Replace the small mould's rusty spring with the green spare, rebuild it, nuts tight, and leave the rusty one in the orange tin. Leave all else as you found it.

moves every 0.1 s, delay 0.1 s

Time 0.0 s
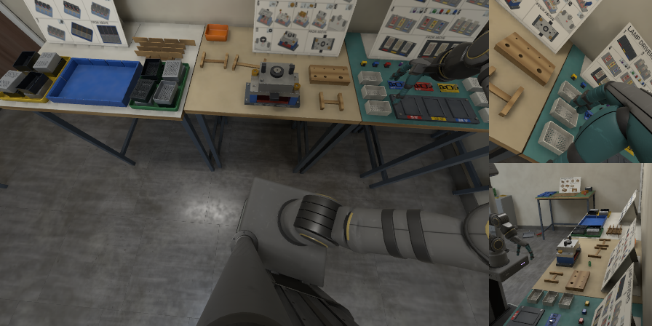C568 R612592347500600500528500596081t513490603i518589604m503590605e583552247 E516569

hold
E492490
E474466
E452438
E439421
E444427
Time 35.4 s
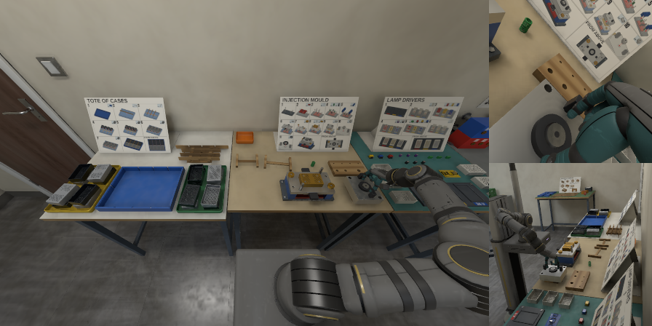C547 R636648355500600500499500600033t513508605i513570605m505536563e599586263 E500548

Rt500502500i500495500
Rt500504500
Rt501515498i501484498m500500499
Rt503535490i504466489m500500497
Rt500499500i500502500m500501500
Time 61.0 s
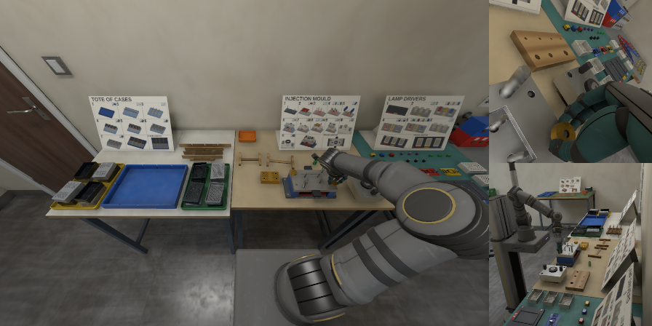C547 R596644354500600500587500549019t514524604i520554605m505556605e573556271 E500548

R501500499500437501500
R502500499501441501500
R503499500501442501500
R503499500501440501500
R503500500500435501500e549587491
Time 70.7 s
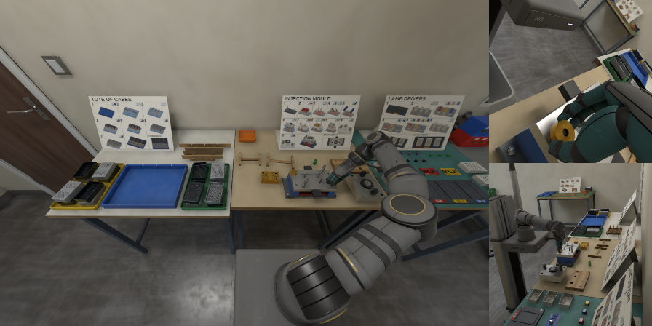C547 R597643354502600500401502490023t513522604i521557606m506559606e594587287 E500548

R500499500500575501500t500496500i499503499m500503499
R500499500501576502500t500494500i499507499m500505499e488456443
R499499500501575502500i499506500m500503499
R499500500501575502500t500497500i500503500
R499501500501575502500
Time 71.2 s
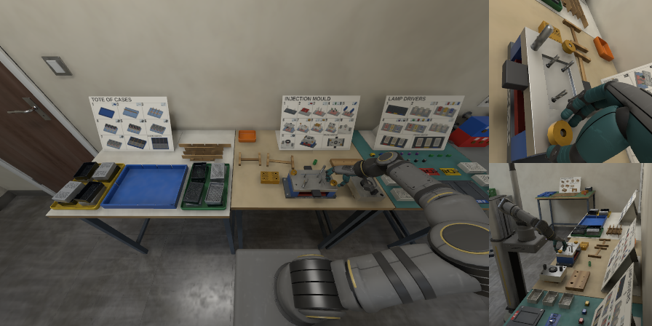C547 R596643354502600500447501585035t513516604i520563605m506563605e588568265 E500548

R500501500501571501500
R500502499500566501500
R501500500501555500500i499500500
R501497501502541500500
R501495502502530500500
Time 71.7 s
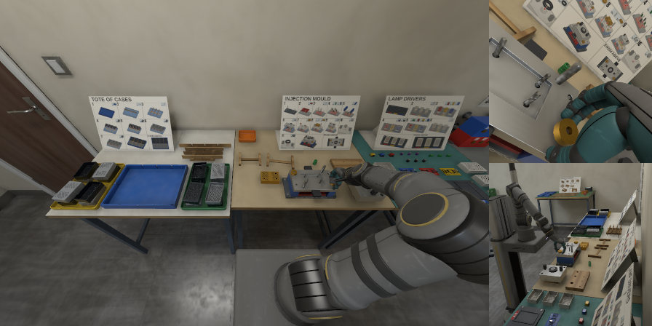C547 R596645353500600499533501594035t513516604i520563605m506563605e562551272 E500548

R501496502501524500500
R500498501500521500500
R501499501500520500500
R501499501500520500500
R501499501500525499500
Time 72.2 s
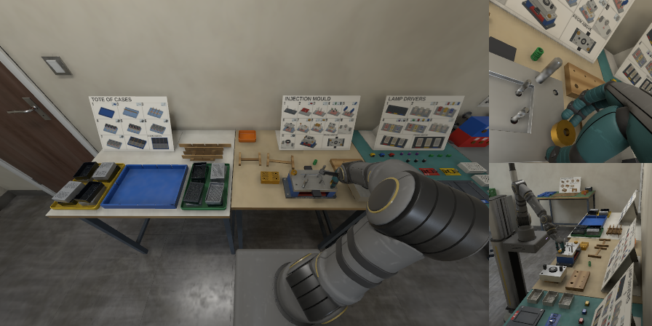C547 R596644354499600500565501576035t513516604i520563605m506563605e555549276 E500548

R501499501500538499500e505503508
R501499502500551499500e517508513
R502499502501562499500e534517520
R501499502501569499500e547529528
R501499501501573499500e549539536
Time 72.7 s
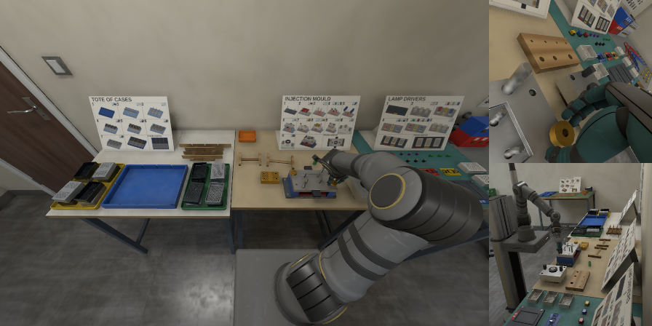C547 R597644354500600500599500515035t513516604i520563605m506563605e564554282 E500548

R500499501500574500500e542546542
R500500500499574500500
R499502499499574501500
R499502499499574501500
R499501499500573501500
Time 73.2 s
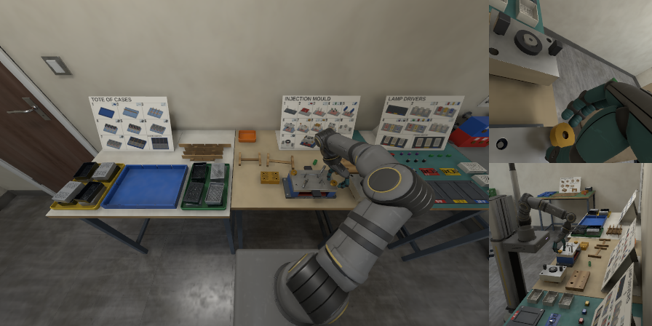C547 R597644354500600501556501417035t513516604i520563605m506563605e576573300 E500548

R500501500499563500500
R500501500499550500500t500501500i500499500m500499500e494519519
R500500500499531500500t500505500i500496500m500496500e489506514
R500498501500515500500
Ri500496500m500496500
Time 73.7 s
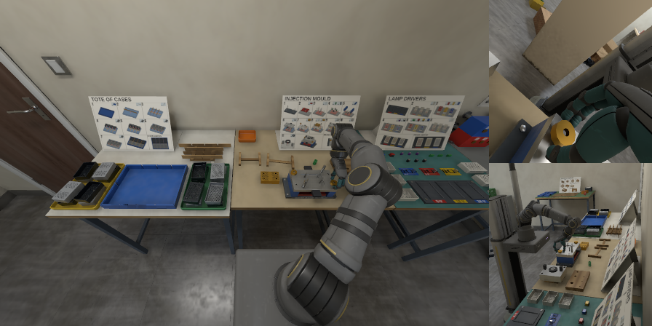C547 R597644354501600500490500400029t513519604i520560605m506560605e575581307 E500548

Rt500504500i500496500m500496500
Ri500496500m499500500
Rt500503500i500501500
Rt500503499i500499499m500498499
Rt500509498i500495499m500494499
hold
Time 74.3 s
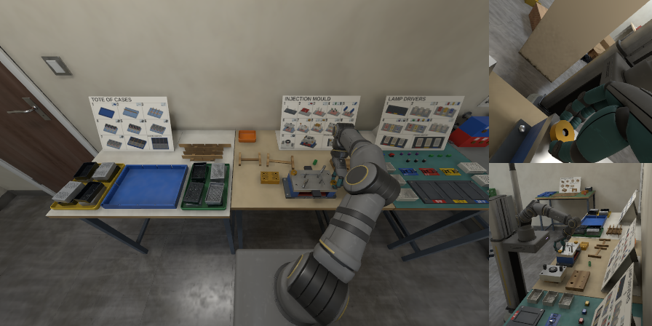C547 R597644354500600500490500401022t513524604i520558605m505558605e575581308 E500548

Rt501510497i499493498m500494498
R500500500500490500500t501511497m500494498e501497496
R500500500500477500500t501513496i499492498m500492497e504494492
R500500500500458500500
R500500500500443500500
R500500500500432500500t501514496i499492498e501469470
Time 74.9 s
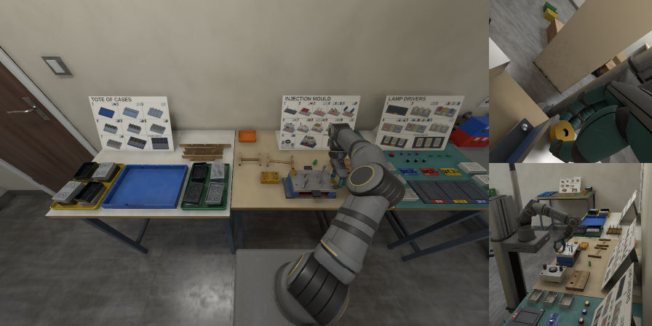C547 R597644354500600500522500402021t513524604i520557605m505557605e575576304 E500548

R500499500500427500500t502516495i499491498m500492498
R500499500500426500500t502518494m500491497
R500499500500426500500t502519494
R500500500500427500500
R501500500500427500500t503519494
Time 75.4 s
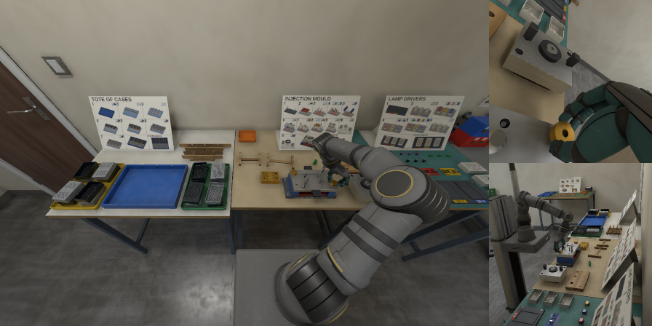C547 R597643354500600500597500476020t513523604i520556605m505556605e574561285 E500548

R501500500500427500500
R500500500500427500500
R500501500500431501500e507497455
R500501500500435501500
R501500500500439501500
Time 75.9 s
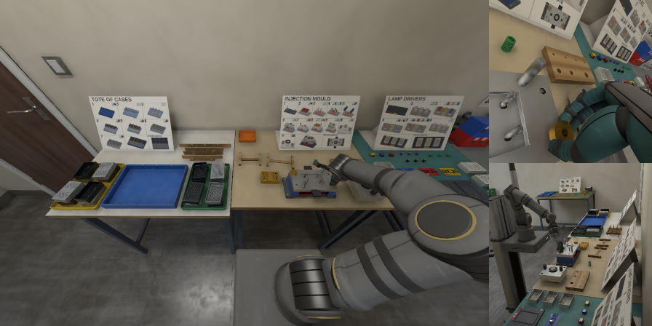C547 R596644354500600499566501575020t514524604i521556605m505556605e575557265 E500548

R502500501501441501500t501518494i498490497
R502500501501442501500
R502500501501438501500
R501501501500432502500e538573508
R501501500499428502500e521542532
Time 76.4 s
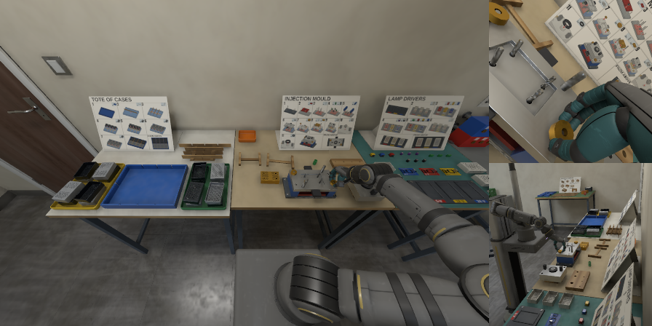C547 R597643354502600500481501598020t515524604i520557605m506556605e599588253 E500548

R500501500499426503500e507513552
R500500501499426502500e499502565
R500500501499426502500e492502573
R500500501499426501500e485504576
R500500501499427501500e475500575
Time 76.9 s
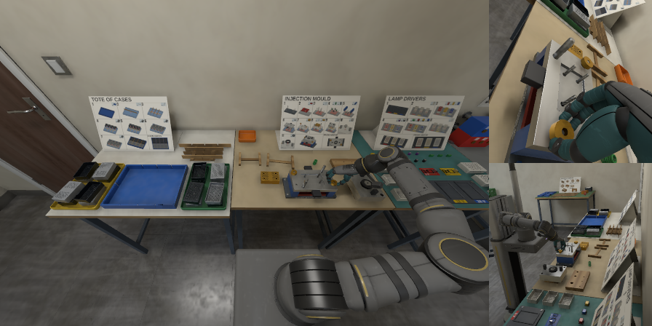C547 R597643354502600501403501526020t515525604i520557605m505557605e599591279 E500548

R500500501499436501500e472499564
R500499501499449501500
R500499501499468500500t499517494e483501529
R500500500499484500500
Rt499515495m500492498
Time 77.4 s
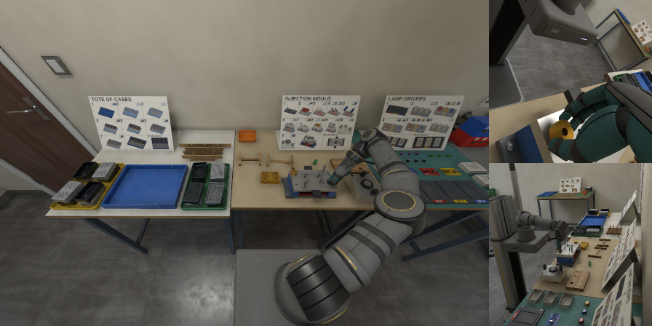C547 R597643354500600501414501449020t514525604i520557605m505557605e591591297 E500548

Rt499517494m500491497
hold
hold
hold
hold
